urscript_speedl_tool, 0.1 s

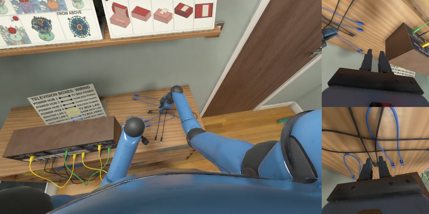R 0 819 488, -43 90 -2, 5 0 -100, 22. L -151 649 285, -23 88 42, -87 0 -49, 22. Base. Camera 873, 0 85 53, 100 0 0

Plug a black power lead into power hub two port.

speedl(in_tool([0.012, -0.019, -0.010, 0.09, 0.04, 0.20]), a=5) # right
rq_move(196) # right
speedl(in_tool([0.000, 0.000, 0.000, 0.00, 0.00, 0.00]), a=5) # left
rq_move(196) # left
set_base([0.000, 0.000, 0.00])
